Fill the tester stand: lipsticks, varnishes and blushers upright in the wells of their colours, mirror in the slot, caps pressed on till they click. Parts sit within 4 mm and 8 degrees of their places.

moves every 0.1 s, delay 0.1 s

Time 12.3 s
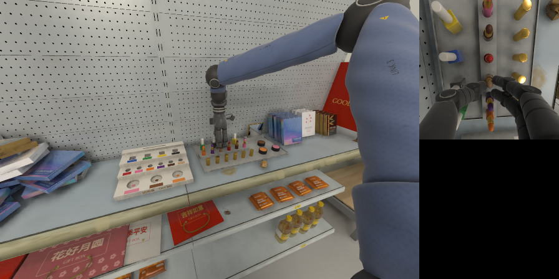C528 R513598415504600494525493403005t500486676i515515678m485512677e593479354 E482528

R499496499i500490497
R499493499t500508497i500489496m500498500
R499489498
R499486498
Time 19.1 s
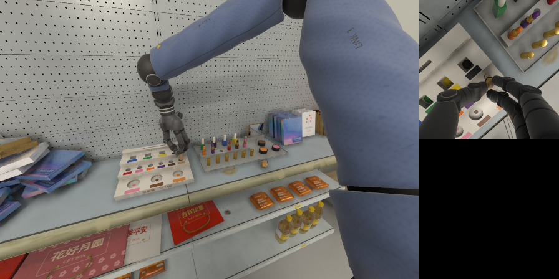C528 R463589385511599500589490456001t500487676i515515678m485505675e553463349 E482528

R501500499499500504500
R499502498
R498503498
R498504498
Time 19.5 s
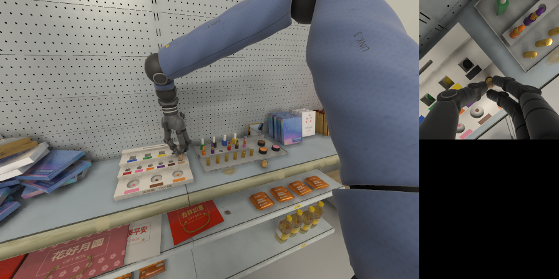C528 R463589385506600499590494456001t500487676i515515678m485505675e556465350 E482528

R500504498
R500504499
R500503499
R499503499
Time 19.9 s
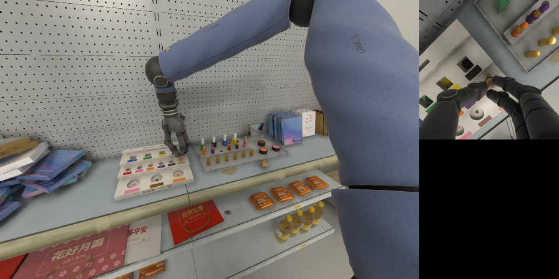C528 R463592385507600499590494456001t500487676i515515678m485505675e557466351 E482528

R499503498
R499503498
hold
hold
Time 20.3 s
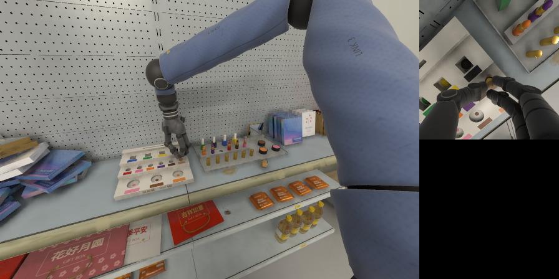C528 R463593385507600499590493456001t500487676i515515678m485505675e556467352 E482528

R499498499i500489496
Rt500503499i500495499
R499497499t500499500i500501500
R499496499t500498500i500502500m500502500
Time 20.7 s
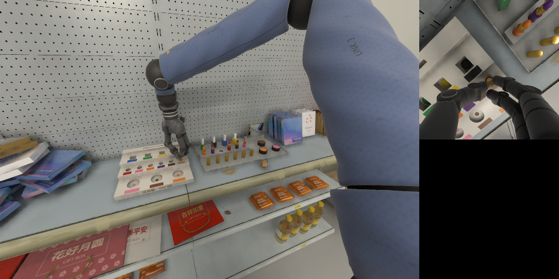C528 R463593385507600499590493456002t500486676i515516678m485505675e556467352 E482528

R499491498t500497500i500503499m500504500
R501487498t500496499i500503499m500505500
R506484501500501500500t500489500i500510500m500514502
R514484506500502500500t500485500i500513500m500519502e511494494
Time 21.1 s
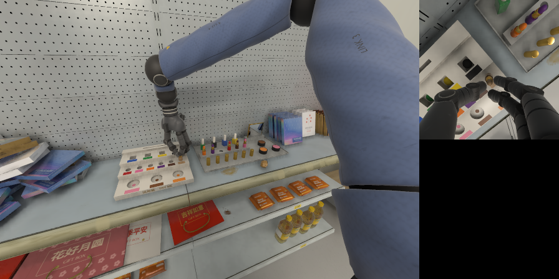C528 R464589386506600499589494456012t500481676i515520678m485511675e558465350 E482528

R526485512500502500500i500510501m500518503e523502500
R537487517500503500500i500505500m500512502e535510506
R545492521500503499500e537510504
R547493522501503499500e533505499
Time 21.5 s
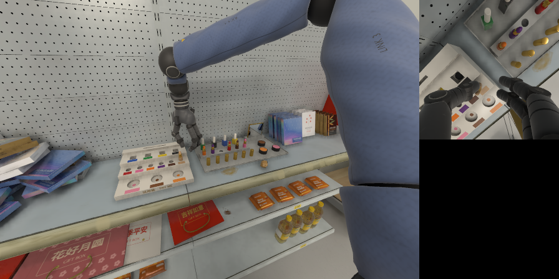C528 R479584393506600498588494452038t500469676i515529678m485528678e572466350 E482528

R546494521501503499500e531503496
R547495522m500501500e530503495
R547497522500502499500e528504495
R547497522501503499500e527505495
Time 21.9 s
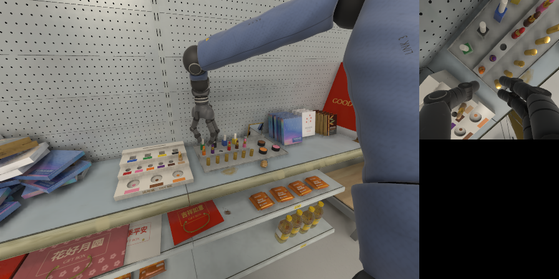C528 R499582403506600498586494449038t500469676i515530678m485529678e585467348 E482528

R548498523501503499500e526505496
R547498522501503499500
R546498521501503499500
R545500521500503499500
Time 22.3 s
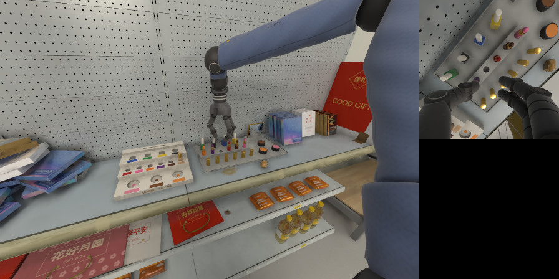C528 R519582413506600499584494446039t500469676i515530678m485530678e597470345 E482528

R541501520500502499500e516507498
R535502517501502499500e512505498
R527503512501503499500
R519505508
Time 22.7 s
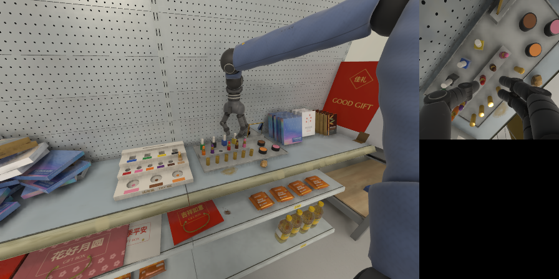C528 R534584420506600498582494442039t500469676i515530678m485530678e604472344 E482528

R510506504501501499500
R503506500
hold
R498500498
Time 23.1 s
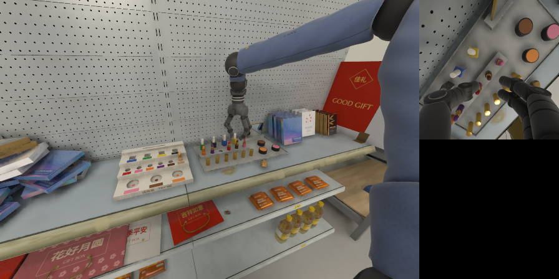C528 R537587422507600498581494442039t500469676i515530678m485530678e606473344 E482528

hold
hold
hold
R500506499t500504500i500495500m500495500
R500514499500501499500
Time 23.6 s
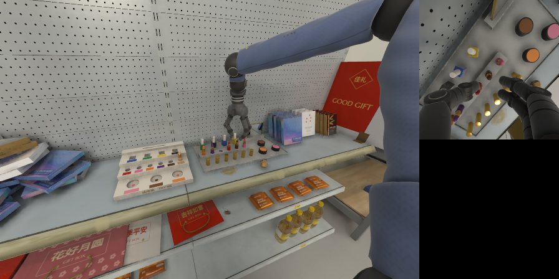C528 R537587422507600499581494442039t500469676i515530678m485530678e606474345 E482528

R499519499t500504500m500495500
R498519498t500504500i500495500m500495500e504516512
R499515498t500504500i500496500m500495500e508519511
R501511498t500504500i500495500m500495500e508518510
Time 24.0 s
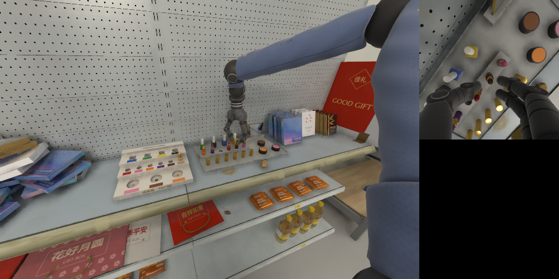C528 R537595422508600498580493441027t500474676i515524678m485524678e607480349 E482528

R500505499t500504500i500495500m500495500e505512507
R499502498t500504500i500495500m500495500
Rt500504500i500495500m500495500
Rt500504500i500495500m500495500
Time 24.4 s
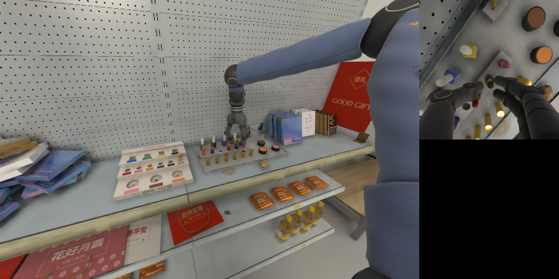C528 R537598421508600498580493441017t500479676i515518678m485518678e608482350 E482528

R500498499t500504500i500495500m500495500
Rt500504500i500496500
Rt500504500
Rt500501499
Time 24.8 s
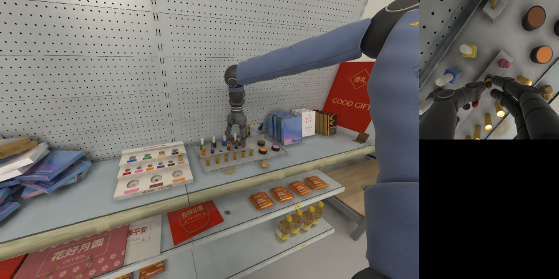C528 R537598422508600498580493441008t500483676i515514678m485513678e608482350 E482528

Rt500504498i500495498m500496498
Rt500508496i500491496m500493497
R499496499t500510496i500490496m500492497
R499494499
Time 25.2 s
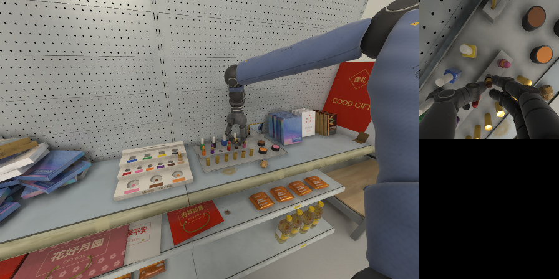C528 R537598422508600498580493441004t500485675i515513678m485508676e608482350 E482528

R499489499t500508497i500490496
R499486498i500489496
R499485498
R499486499m500499500
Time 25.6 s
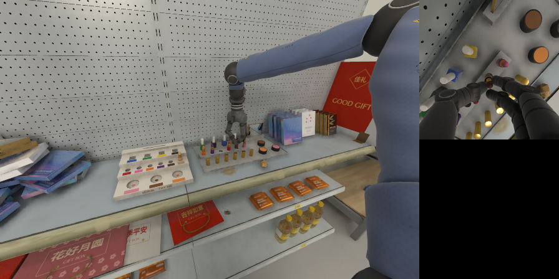C528 R537594422508600498580493441001t500486675i515514678m485504675e608480349 E482528

R499490499
R499494499
R500496499
hold
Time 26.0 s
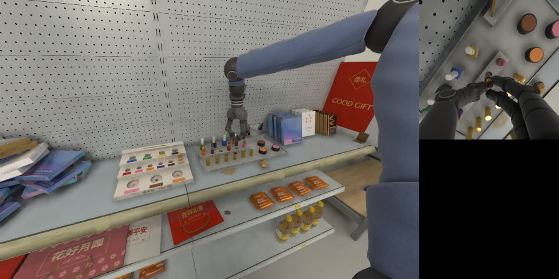C528 R537591422508600498580493441000t500486675i515514678m485503675e608479348 E482528

hold
hold
R499493498
R497485497
R491473495500499500500
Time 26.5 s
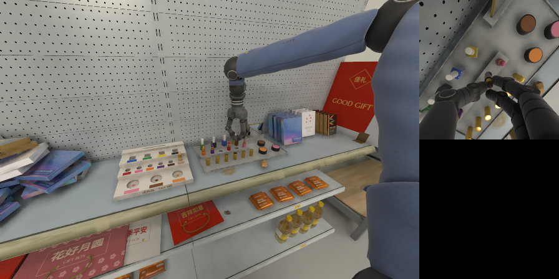C528 R537589421508600498580493441000t500486675i515514678m485503675e608478347 E482528

R484465492e486483493
R474463486500499499500e479480492
R464465482501499499500e475481494
R458471479501499499500
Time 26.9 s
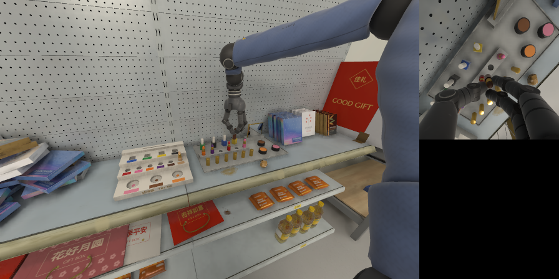C528 R529575418508600499581493442000t500486675i515514678m485503675e600469343 E482528

R456476478500498499500e472484499
R453482477e464477493
R451486477500499500500t500507498i500488495e463479493
R451490476500499500500e468488498
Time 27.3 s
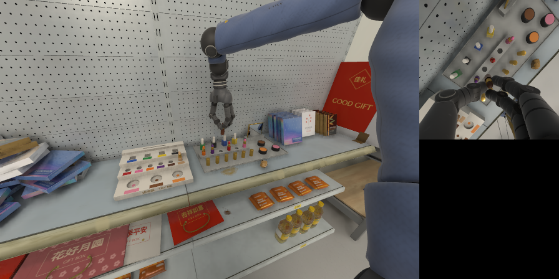C528 R510567409509600500582492444000t500486675i515514678m485503675e586460340 E482528

R452493476500499500500e471494503
R451496476500499500500e470497505
R451498476500499500500e470499505
R451501475500498500500e469500506
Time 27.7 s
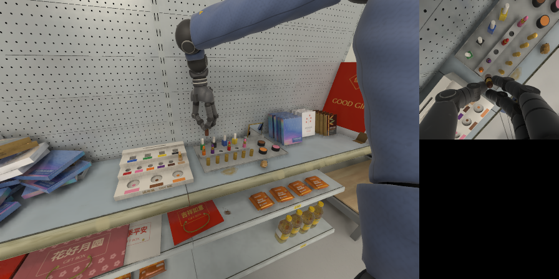C528 R489564399510599501583492445000t500486676i515514678m485503675e572457341 E482528

R451504475e468501507
R451507476e467504508
R452512477500499500500e466506509
R456518479501498500500
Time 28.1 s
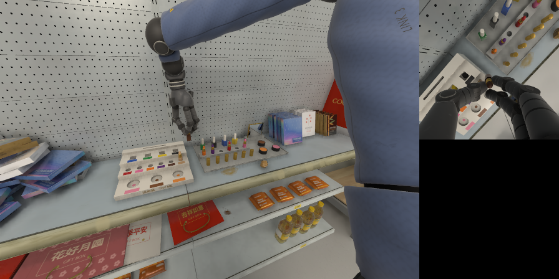C528 R469567389511599501584492446000t500486676i515514678m485503675e557457343 E482528

R459523480
R469528484
R480530489500499501500
R491528494t500508497i500487495m500499500
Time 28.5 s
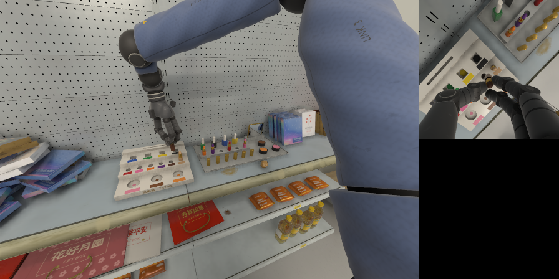C528 R454578382511599502585491448000t500486676i515514678m485503675e546463348 E482528

R497523497e497512511
R500516498
R499509499
R499503499
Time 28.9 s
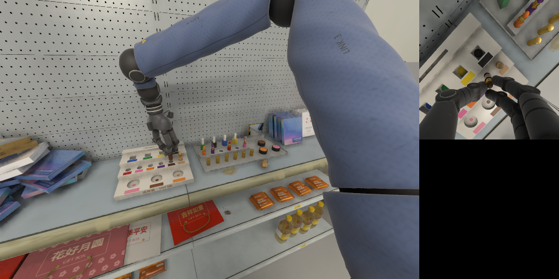C528 R453587381511599502585492449000t500486676i515514678m485503675e545466351 E482528

hold
hold
hold
hold
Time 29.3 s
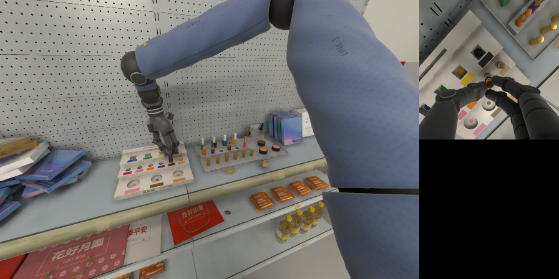C528 R452588381510599502585492449000t500486676i515514678m485502675e546467352 E482528

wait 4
R500500499
R500502499501500501500
R500503499501500502500
R500502499
R499503499
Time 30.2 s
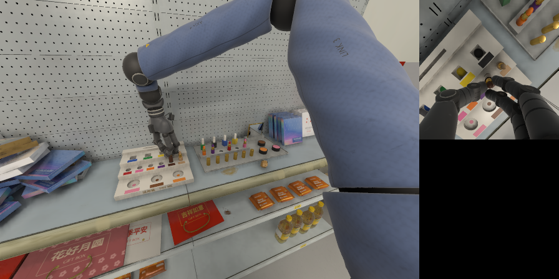C528 R453589382509600503585494448000t500486676i515514678m485502675e548468353 E482528

R498503498
R499504498
R500503499
R500503499
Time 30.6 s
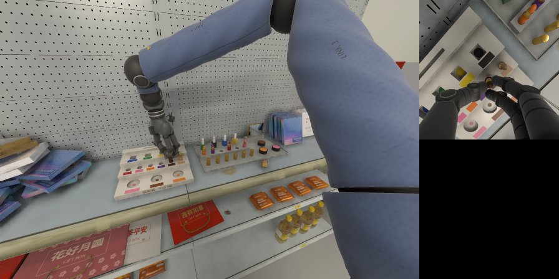C528 R453591381509600503586494449000t500486676i515514678m485502675e547469354 E482528

R499503499
R499504499i500486494
R499504499
R499503498
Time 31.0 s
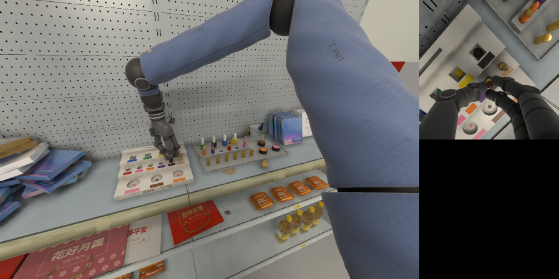C528 R453593382509600503586494449000t500486676i515514678m485502675e547470355 E482528

hold
hold
hold
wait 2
R499498499t500504499i500493498
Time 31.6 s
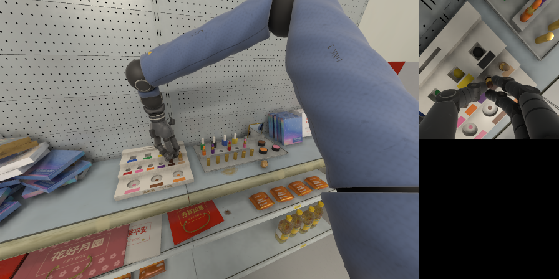C528 R453594381509600503586494449000t500486676i515514678m485502675e547470355 E482528

Rt500499500i500499500
R499497499t500499500i500501500m500502500
R500496499t500497499i500503499m500503500
R500491498t500497499i500504499m500505500
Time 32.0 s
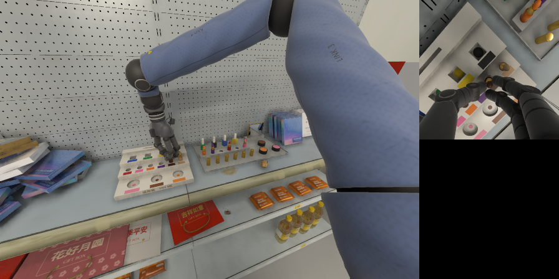C528 R453593382509600503586494449004t500484676i515516678m485504675e547470354 E482528

R500486498t500492500i500508499m500514501
R499480498t500485501i500514500m500522502
R501476498t500488501m500521502
R510473497499501500500m500515502
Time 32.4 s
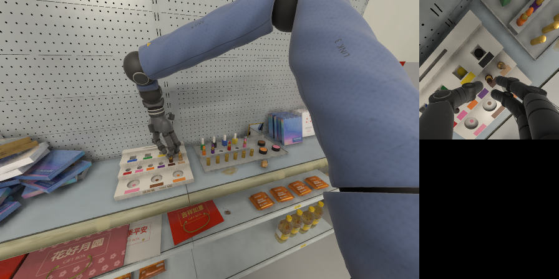C528 R453586381508600503586494449031t500471676i515527678m485522677e549466351 E482528

R520473498i500503500e519487489
R533475505499502500500e528488489
R542479512e534493492
R547486518499502500500e538499495
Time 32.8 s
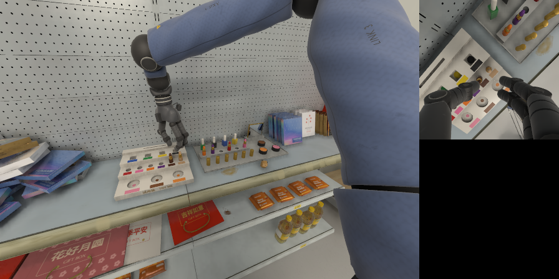C528 R466576384508600502584494447038t500469676i515530678m485529678e561462347 E482528

R547492522499502500500e535502497
R546496524499502499500e532504499
R545500526499502499500e530506500
R543505527499502499500e526509502
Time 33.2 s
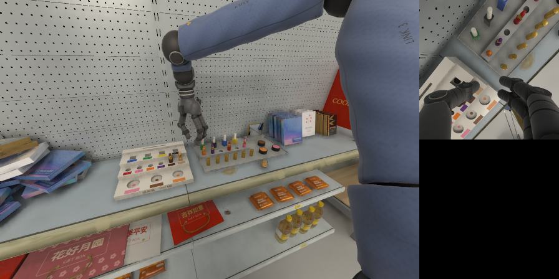C528 R485574394507600499583493444038t500469676i515530678m485529678e576463346 E482528

R541509528500502500500e523511504
R533513526500502500500
R525517523500502499500
R514519517
